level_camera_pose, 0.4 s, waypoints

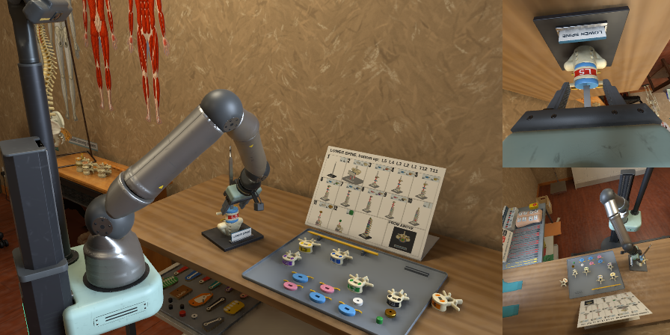R -65 639 1415, -36 79 50, -81 0 -58, 63. Base. Camera 754, 0 33 94, 100 1 0
R484660604464579550419500442063 B500500500

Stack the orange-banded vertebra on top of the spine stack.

R513657579482579559404500471063
